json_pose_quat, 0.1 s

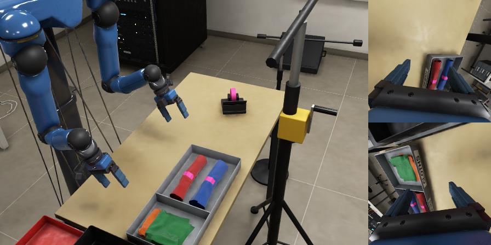R 392 -270 161, 42 12 -90, -91 1 -42, 94. L 413 171 170, 47 -1 -88, 88 -1 47, 94. Base. Camera 1119 -992 1165, -40 69 -60, 89 46 -6
{"right": {"position": [0.392, -0.270, 0.161], "rotation": [0.194, -0.694, 0.684, -0.110], "gripper": 0.094}, "left": {"position": [0.413, 0.171, 0.170], "rotation": [0.173, 0.692, 0.681, 0.169], "gripper": 0.094}, "base": [0.000, 0.000, 0.000]}

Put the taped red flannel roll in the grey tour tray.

{"done": true}
